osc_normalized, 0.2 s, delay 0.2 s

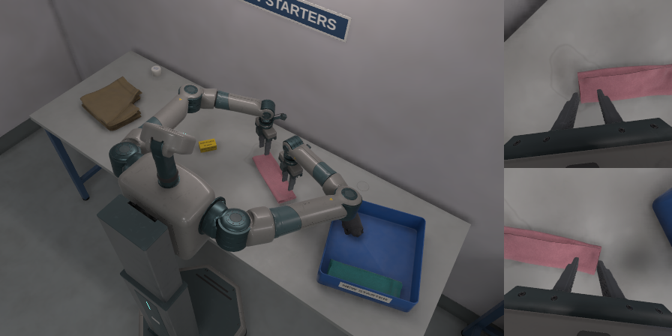R 578 -165 93, 1 0 -100, -47 -88 0, 45. L 690 42 91, -1 0 -100, -47 -88 1, 45. Base. Camera -426 -640 1565, 52 35 -78, 58 -81 2

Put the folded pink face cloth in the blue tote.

[-0.021, 0.019, -0.087, 0.000, 0.000, -0.031, 0.30, -0.007, -0.014, -0.087, 0.000, -0.008, -0.031, 0.30, 0.000, 0.000, 0.000]
